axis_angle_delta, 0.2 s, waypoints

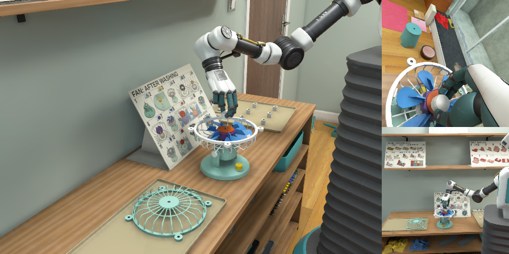R 526 -315 201, 0 0 -100, 26 97 0, 24, tips 16 29 124, 24 67 125, 6 67 125, -10 43 56, -22 42 51. Base. Camera 1281 449 627, -57 -71 -41, -78 63 -2

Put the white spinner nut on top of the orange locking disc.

position: 1.3 1.1 -0.2; rotation: 0.00 0.01 1.00 11.5; gripper: 0.9; thumb: 0.0 1.6 -0.5; index: -0.1 -0.7 -0.2; middle: 0.0 -0.8 -0.3; ring: 0.0 0.0 0.0; little: 0.0 0.0 0.0
base: 0.0 0.0 0.0
